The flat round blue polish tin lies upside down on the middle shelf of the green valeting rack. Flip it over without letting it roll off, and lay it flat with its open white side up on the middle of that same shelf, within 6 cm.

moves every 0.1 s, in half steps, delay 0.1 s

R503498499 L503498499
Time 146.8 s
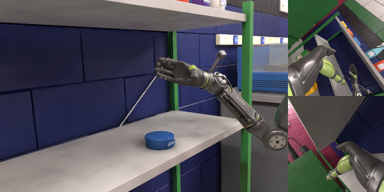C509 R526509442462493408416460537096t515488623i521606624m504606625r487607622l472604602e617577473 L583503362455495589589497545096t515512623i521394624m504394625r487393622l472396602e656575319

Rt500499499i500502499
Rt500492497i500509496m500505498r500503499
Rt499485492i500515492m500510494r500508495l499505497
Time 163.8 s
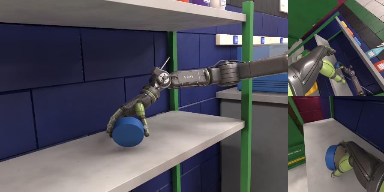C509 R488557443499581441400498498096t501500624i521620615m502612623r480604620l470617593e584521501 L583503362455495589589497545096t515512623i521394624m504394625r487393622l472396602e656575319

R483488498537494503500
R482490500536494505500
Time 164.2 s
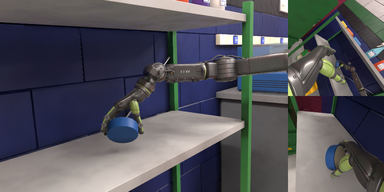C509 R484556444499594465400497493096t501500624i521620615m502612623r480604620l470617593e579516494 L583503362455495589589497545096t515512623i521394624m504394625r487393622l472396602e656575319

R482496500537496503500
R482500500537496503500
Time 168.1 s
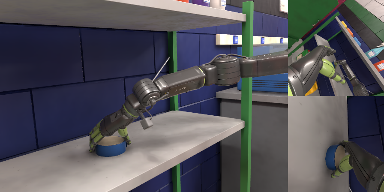C509 R473570447493588547402502482096t500498623i521620615m502613623r480605620l470617593e569515461 L583503362455495589589497545096t515512623i521394624m504394625r487393622l472396602e656575319

R504496502t500496497i500506495m500505496r499504500l500503497
R504490500t503484494i500509493m501515488r500520488l499507493
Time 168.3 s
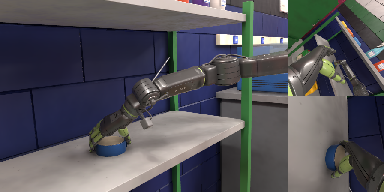C509 R473570447494588547402503482096t500498623i521621614m502614622r481606620l469618592e569515461 L583503362455495589589497545096t515512623i521394624m504394625r487393622l472396602e656575319

R504474497t509472487m502511490r501524484l500506493
R505458491t509475488m502509492r504517487
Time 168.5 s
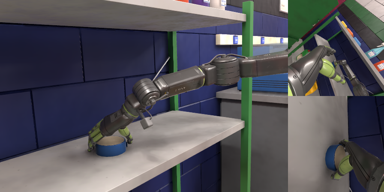C509 R473570447494588547402503482096t501492621i521626610m502620617r481614618l468621588e569514462 L583503362455495589589497545096t515512623i521394624m504394625r487393622l472396602e656575319

R506442474t512484490m501505496l501501498
R510430458r505502498l501501499
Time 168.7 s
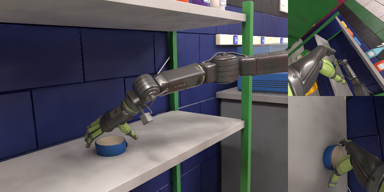C509 R474566446494588547402503482096t508471612i521630608m503627611r482629606l468624584e569512462 L583503362455495589589497545096t515512623i521394624m504394625r487393622l472396602e656575319

R515432440t504497496r503501499
R517442435t498499497r502500500
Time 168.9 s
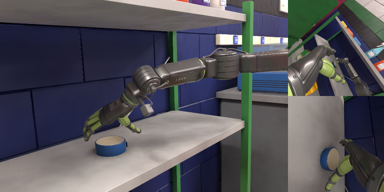C509 R474559442494588546402503482096t515465609i521630607m504630609r485631605l469625584e568509461 L583503362455495589589497545096t515512623i521394624m504394625r487393622l472396602e656575319

R516456437t499499498
R513466448t500499499
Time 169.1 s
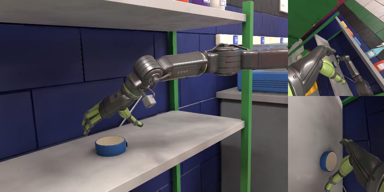C509 R476553435494588546402503482096t515464607i521630607m504630609r487631604l469625583e568505457 L583503362455495589589497545096t515512623i521394624m504394625r487393622l472396602e656575319

R510474462
R508482475
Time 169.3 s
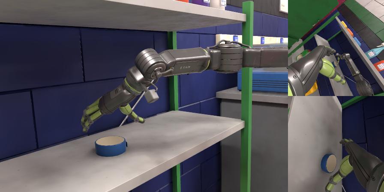C509 R477549429494588547402503482096t514464606i521630607m504630609r487631604l469625583e568504453 L583503362455495589589497545096t515512623i521394624m504394625r487393622l472396602e656575319

R505490487
hold
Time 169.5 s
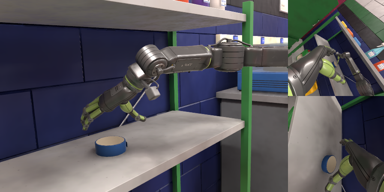C509 R478547426494588547402503482096t515464606i521630607m504630609r487631604l469625583e568503451 L583503362455495589589497545096t515512623i521394624m504394625r487393622l472396602e656575319

hold
hold
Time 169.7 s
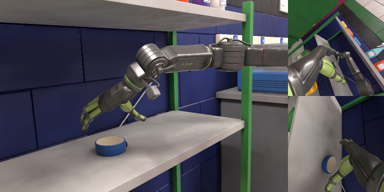C509 R478547425494588547402503482096t515464606i521630607m504630609r487631605l469625583e568503450 L583503362455495589589497545096t515512623i521394624m504394625r487393622l472396602e656575319

hold
R504498502
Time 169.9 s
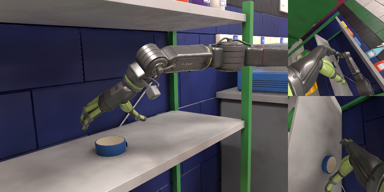C509 R478547425494588547402503482096t515464606i521630607m504630609r487631605l469625583e568503450 L583503362455495589589497545096t515512623i521394624m504394625r487393622l472396602e656575319

hold
hold
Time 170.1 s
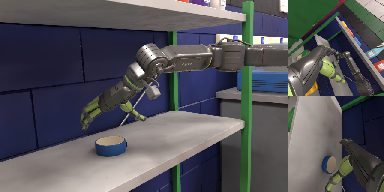C509 R478547425494588547402503482096t515464606i521630607m504630609r487631605l469625583e568503451 L583503362455495589589497545096t515512623i521394624m504394625r487393622l472396602e656575319

R502498501
hold
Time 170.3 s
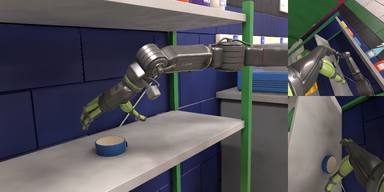C509 R478547425494588547402503482096t515464606i521630607m504630609r487631605l469625583e568503451 L583503362455495589589497545096t515512623i521394624m504394625r487393622l472396602e656575319

hold
hold
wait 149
done
